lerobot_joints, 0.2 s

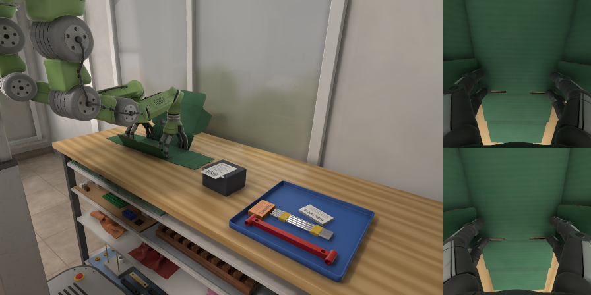R joints -8 3 54 40 43 -119 49, 554 -117 19, 0 4 -100, 100 0 0, 111, tips 19 -64 146, 18 63 147, -18 63 147, -18 -62 147. L joints -8 4 53 41 43 -119 49, 555 116 19, 0 -5 -100, -100 0 0, 111, tips 18 64 146, 18 -63 146, -18 -62 147, -18 63 146. Torso joints 733. Base. Camera -317 -994 508, 77 53 -36, 58 -81 3
{"right_j1.pos": -8.4, "right_j2.pos": 2.9, "right_j3.pos": 54.2, "right_j4.pos": 39.8, "right_j5.pos": 42.7, "right_j6.pos": -118.7, "right_j7.pos": 48.9, "right_grip.pos": 88, "right_thumb_x.pos": 18.6, "right_thumb_y.pos": -63.5, "right_thumb_z.pos": 146.3, "right_index_x.pos": 18.4, "right_index_y.pos": 63.3, "right_index_z.pos": 146.8, "right_middle_x.pos": -18.4, "right_middle_y.pos": 62.6, "right_middle_z.pos": 146.7, "right_ring_x.pos": -18.4, "right_ring_y.pos": -62.4, "right_ring_z.pos": 146.8, "left_j1.pos": -8.3, "left_j2.pos": 3.7, "left_j3.pos": 52.8, "left_j4.pos": 40.8, "left_j5.pos": 43.4, "left_j6.pos": -119.5, "left_j7.pos": 49.5, "left_grip.pos": 88, "left_thumb_x.pos": 17.8, "left_thumb_y.pos": 63.7, "left_thumb_z.pos": 146.2, "left_index_x.pos": 18.4, "left_index_y.pos": -63.3, "left_index_z.pos": 146.4, "left_middle_x.pos": -18.4, "left_middle_y.pos": -62.3, "left_middle_z.pos": 146.8, "left_ring_x.pos": -18.4, "left_ring_y.pos": 62.8, "left_ring_z.pos": 146.4, "t1.pos": 733.5, "forward.pos": 0.0, "left.pos": 0.0, "turn_left.pos": 0.0}

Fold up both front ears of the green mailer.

{"right_j1.pos": -0.8, "right_j2.pos": 2.0, "right_j3.pos": 54.9, "right_j4.pos": 39.7, "right_j5.pos": 50.5, "right_j6.pos": -118.9, "right_j7.pos": 42.3, "right_grip.pos": 89, "right_thumb_x.pos": 18.6, "right_thumb_y.pos": -64.5, "right_thumb_z.pos": 146.0, "right_index_x.pos": 18.4, "right_index_y.pos": 64.6, "right_index_z.pos": 146.5, "right_middle_x.pos": -18.4, "right_middle_y.pos": 62.5, "right_middle_z.pos": 146.5, "right_ring_x.pos": -18.4, "right_ring_y.pos": -63.4, "right_ring_z.pos": 146.6, "left_j1.pos": -0.8, "left_j2.pos": 1.8, "left_j3.pos": 53.9, "left_j4.pos": 41.6, "left_j5.pos": 51.1, "left_j6.pos": -119.4, "left_j7.pos": 42.9, "left_grip.pos": 90, "left_thumb_x.pos": 18.8, "left_thumb_y.pos": 63.7, "left_thumb_z.pos": 146.2, "left_index_x.pos": 18.4, "left_index_y.pos": -64.4, "left_index_z.pos": 146.4, "left_middle_x.pos": -18.4, "left_middle_y.pos": -62.6, "left_middle_z.pos": 146.8, "left_ring_x.pos": -18.4, "left_ring_y.pos": 63.1, "left_ring_z.pos": 147.1, "t1.pos": 733.5, "forward.pos": -0.1, "left.pos": 0.0, "turn_left.pos": 0.0}
